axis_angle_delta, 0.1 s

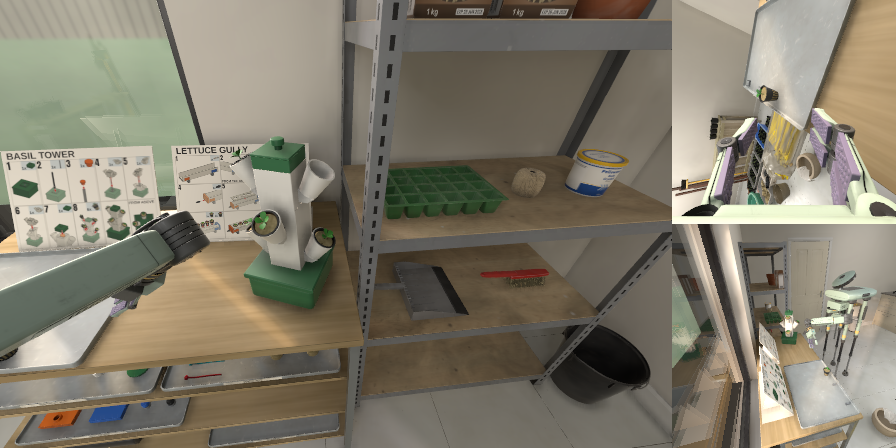R 702 299 943, 22 79 -57, 13 -61 -78, 68. Base. Head -18 36. Camera 239 -28 1363, 77 -25 -59, -31 -95 0

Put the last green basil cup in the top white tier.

position: 0.7 4.4 0.0; rotation: -0.56 -0.57 0.60 15.7
base: 0.0 0.0 0.0
